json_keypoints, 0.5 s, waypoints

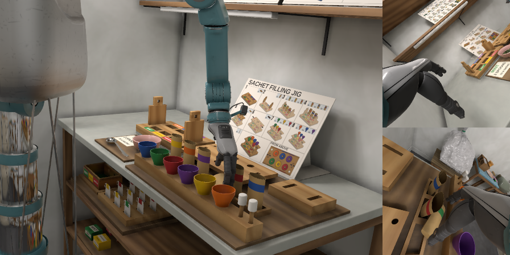R 36 -636 82, 16 8 -98, -87 -46 -18, 96, tips 15 -12 123, 21 103 125, 4 106 126. L 464 101 232, 27 -44 -86, -45 73 -51, 96, tips 15 12 123, 21 -106 124, 4 -106 125. Base. Camera -1029 -821 495, 93 25 -26, 28 -96 7
{"right": {"points": [16.6, -646.2, 200.3, 86.0, -609.4, 92.6, -14.8, -663.1, 71.9], "thumb": [15.2, -12.1, 123.1], "index": [20.9, 103.3, 125.0], "middle": [3.9, 106.0, 125.6]}, "left": {"points": [432.3, 153.7, 334.4, 438.5, 143.4, 201.7, 490.4, 58.6, 261.4], "thumb": [15.1, 12.0, 123.1], "index": [21.2, -105.7, 124.2], "middle": [4.1, -106.2, 125.3]}, "base": [0.0, 0.0, 0.000]}

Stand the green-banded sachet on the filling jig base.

{"right": {"points": [19.2, -644.6, 184.9, 87.9, -607.3, 76.9, -13.0, -660.9, 56.6], "thumb": [15.3, -12.6, 122.8], "index": [20.9, 106.1, 123.9], "middle": [4.0, 105.5, 125.5]}, "left": {"points": [432.3, 153.6, 334.4, 438.5, 143.3, 201.6, 490.5, 58.5, 261.3]}, "base": [0.1, 0.0, 0.000]}
